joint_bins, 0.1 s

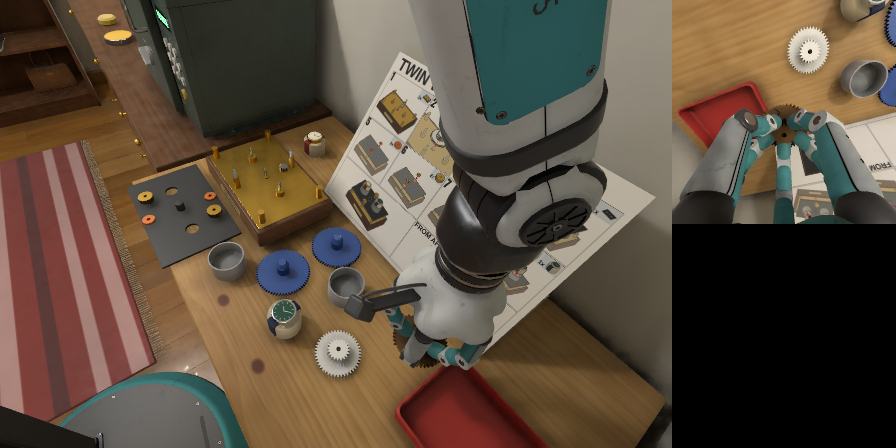R joints 16 53 96 1 31 -42, 588 -148 111, 0 0 -100, 90 44 0, 22, tips 0 -19 147, 19 -6 147, 11 16 146, -11 15 147, -18 -6 147. Torso joints 861. Camera 396 -240 505, 33 57 -76, 89 -45 5

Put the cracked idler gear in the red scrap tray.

136 133 119 128 132 120 11 128 128 128 128 128 128 128 128 128 128 128 128 128 128 128 128
